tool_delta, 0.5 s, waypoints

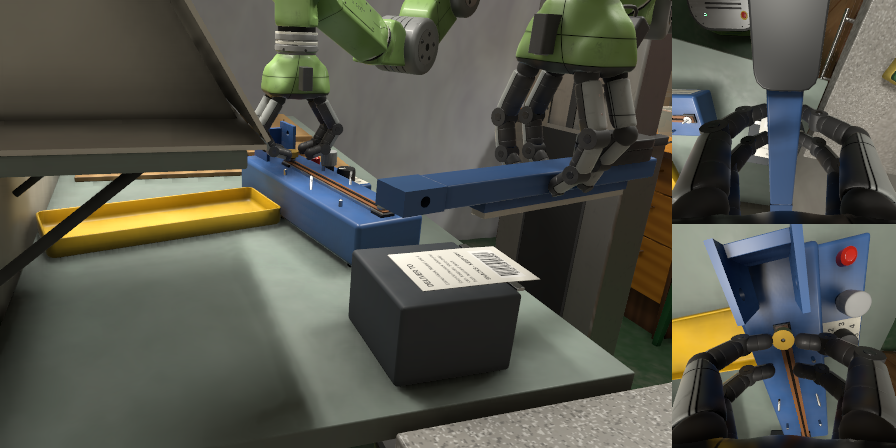R -50 214 849, 1 100 -3, 93 0 36, 21, tips 18 -18 131, 18 19 130, -18 18 131, -18 -18 131. L 203 132 518, 0 100 0, 52 0 -86, 29, tips 18 22 146, 18 -23 146, -18 -23 146, -18 22 146. Base. Camera 292, 2 35 94, 100 -5 0

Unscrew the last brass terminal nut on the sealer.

R500505500499500474481t500506497i500491496m500490496r500510496 L500500499500500500485t500467483i501545473m501546472r501454471 B500500500
